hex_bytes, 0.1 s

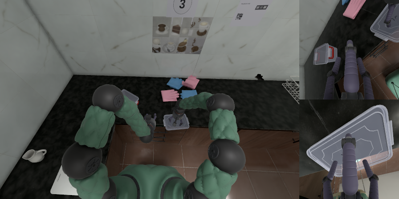R 222 930 483, 1 100 0, 99 -1 14, 88. L 11 789 442, 12 57 81, 90 28 -33, 56. Camera 1803, 0 79 61, 100 0 0

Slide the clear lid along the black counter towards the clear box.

8028057BE8008008002358038687F582C800862742
